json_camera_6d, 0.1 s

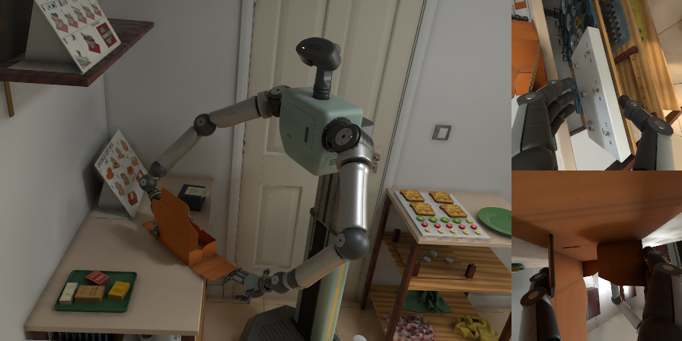R -352 241 1893, 53 80 -29, 74 -26 62, 126, tips 0 -78 143, 23 74 146, 0 76 145, -23 78 145. L -84 455 1723, -75 24 61, 40 91 13, 68, tips 0 43 145, 23 -41 147, 0 -42 147, -23 -42 147. Base. Camera 1972, 8 -89 -44
{"right": {"position": [-0.352, 0.241, 1.893], "rotation": [-0.418, 0.543, 0.728, 0.740, -0.262, 0.620], "gripper": 0.126, "thumb": [0.000, -0.078, 0.143], "index": [0.023, 0.074, 0.146], "middle": [0.000, 0.076, 0.145], "ring": [-0.023, 0.078, 0.145]}, "left": {"position": [-0.084, 0.455, 1.723], "rotation": [0.525, -0.345, 0.778, 0.401, 0.907, 0.131], "gripper": 0.068, "thumb": [0.000, 0.043, 0.145], "index": [0.023, -0.041, 0.147], "middle": [0.000, -0.042, 0.147], "ring": [-0.023, -0.042, 0.147]}, "base": [0.000, 0.000, 0.000]}

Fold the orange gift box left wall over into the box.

{"right": {"position": [-0.352, 0.244, 1.894], "rotation": [-0.423, 0.546, 0.723, 0.738, -0.255, 0.625], "gripper": 0.121, "thumb": [0.000, -0.063, 0.148], "index": [0.023, 0.062, 0.150], "middle": [0.000, 0.065, 0.149], "ring": [-0.023, 0.066, 0.149]}, "left": {"position": [-0.085, 0.427, 1.712], "rotation": [0.526, -0.347, 0.776, 0.387, 0.911, 0.144], "gripper": 0.068, "thumb": [0.000, 0.044, 0.145], "index": [0.023, -0.042, 0.147], "middle": [0.000, -0.042, 0.147], "ring": [-0.023, -0.042, 0.147]}, "base": [0.000, 0.000, 0.000]}
